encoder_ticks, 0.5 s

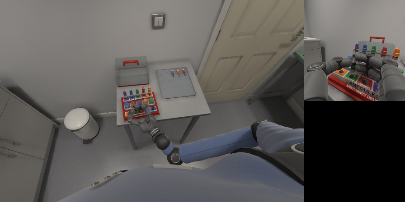R joints 26 38 -101 116 64 -11 111, 557 32 935, 86 51 1, 51 -86 1, 6, tips 0 -17 159, 15 10 160, -15 13 160. Torso joints 877. Base. Head -8 57. Camera 123 -16 1679, 53 -7 -84, -14 -99 0
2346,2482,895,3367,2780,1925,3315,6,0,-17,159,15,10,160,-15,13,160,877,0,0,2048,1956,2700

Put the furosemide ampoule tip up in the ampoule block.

2341,2478,897,3364,2782,1917,3311,0,0,-14,157,15,8,159,-15,10,159,877,0,0,2048,1956,2698
